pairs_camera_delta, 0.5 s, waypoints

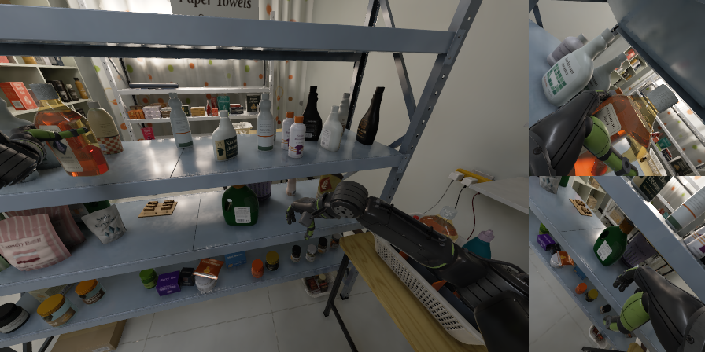R 110 164 559, -3 82 57, -52 -50 70, 56, tips 15 11 124, 24 82 125, 6 83 125, -10 40 66, -22 39 59. L -581 -137 509, 13 -50 86, 99 7 -11, 96, tips 15 26 115, 21 -116 118, 4 -117 119, -12 -116 116, -28 -116 93. Base. Head -7 30. Camera 1434, 0 -87 -50

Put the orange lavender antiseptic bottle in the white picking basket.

R: position x=+0 y=+0 z=+0 grip=-1 thumb thumb_x=+0 thumb_y=+0 thumb_z=+0 index index_x=+0 index_y=+0 index_z=+0 middle middle_x=+1 middle_y=+0 middle_z=+0 ring ring_x=+0 ring_y=+0 ring_z=+0 little little_x=+1 little_y=+0 little_z=-1 | L: position x=+0 y=+0 z=+0 rotation rx=-0.5 ry=+0.0 rz=+0.0 thumb thumb_x=+0 thumb_y=-8 thumb_z=+5 index index_x=+0 index_y=+0 index_z=-1 middle middle_x=+0 middle_y=+4 middle_z=+2 ring ring_x=+0 ring_y=+3 ring_z=+3 little little_x=+0 little_y=+7 little_z=+6 | base forward=+0 left=+0 turn_left=+0.0
